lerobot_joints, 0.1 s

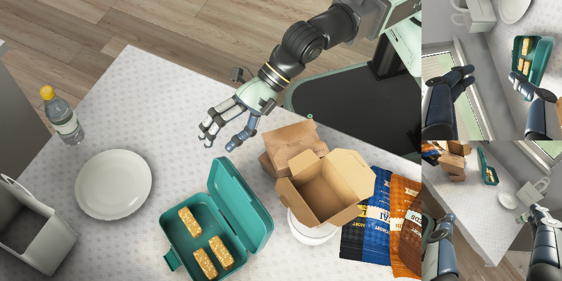R joints 8 100 124 55 -89 -18, 637 -49 323, 23 79 -57, 91 4 42, 126, tips 0 -75 146, 12 74 147, -12 74 147. L joints 21 100 38 0 -45 -9, 656 409 304, 76 30 -57, -59 -5 -81, 59, tips 0 39 146, 12 -38 146, -12 -38 147. Torso joints 607. Camera 746 887 1134, -8 -50 -86, -96 26 -7
{"right_j1.pos": 7.7, "right_j2.pos": 100.1, "right_j3.pos": 124.4, "right_j4.pos": 54.7, "right_j5.pos": -88.8, "right_j6.pos": -17.6, "right_grip.pos": 100, "right_thumb_x.pos": 0.0, "right_thumb_y.pos": -74.9, "right_thumb_z.pos": 145.6, "right_index_x.pos": 11.5, "right_index_y.pos": 73.6, "right_index_z.pos": 146.8, "right_middle_x.pos": -11.5, "right_middle_y.pos": 73.6, "right_middle_z.pos": 146.7, "left_j1.pos": 21.5, "left_j2.pos": 99.8, "left_j3.pos": 38.3, "left_j4.pos": -0.1, "left_j5.pos": -44.7, "left_j6.pos": -9.4, "left_grip.pos": 47, "left_thumb_x.pos": 0.0, "left_thumb_y.pos": 38.9, "left_thumb_z.pos": 145.6, "left_index_x.pos": 11.5, "left_index_y.pos": -37.6, "left_index_z.pos": 146.4, "left_middle_x.pos": -11.5, "left_middle_y.pos": -37.7, "left_middle_z.pos": 146.9, "t1.pos": 606.5}

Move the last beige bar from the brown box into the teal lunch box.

{"done": true}
